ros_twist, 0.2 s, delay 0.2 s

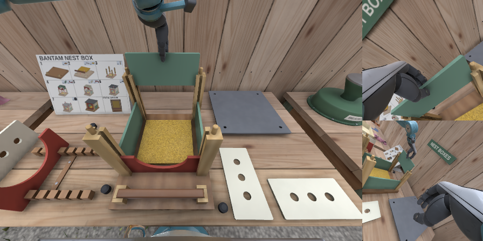R 356 -400 370, 21 14 -97, 80 55 25, 23, tips 15 28 124, 24 66 126, 6 66 126. L 588 61 334, 6 1 -100, -100 -7 -6, 3, tips 15 -38 124, 24 -56 125, 6 -57 125. Base. Head 0 48. Camera 153 0 495, 67 0 -74, 0 -100 0

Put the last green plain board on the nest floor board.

right_twist: {linear: {x: 0.000, y: 0.000, z: 0.000}, angular: {x: 0.00, y: 0.00, z: 0.00}}
right_gripper: {position: 0.023}
right_thumb: {thumb_x: 0.000, thumb_y: 0.000, thumb_z: 0.000}
right_index: {index_x: 0.000, index_y: 0.000, index_z: 0.000}
right_middle: {middle_x: 0.000, middle_y: 0.000, middle_z: 0.000}
left_twist: {linear: {x: 0.000, y: -0.001, z: -0.165}, angular: {x: 0.00, y: 0.00, z: 0.00}}
left_gripper: {position: 0.000}
left_thumb: {thumb_x: 0.000, thumb_y: 0.000, thumb_z: 0.000}
left_index: {index_x: 0.000, index_y: 0.000, index_z: 0.000}
left_middle: {middle_x: 0.000, middle_y: 0.000, middle_z: 0.000}
cmd_vel: {linear: {x: 0.000, y: 0.000}, angular: {z: 0.00}}
head: {pan: 0.00, tilt: 0.00}
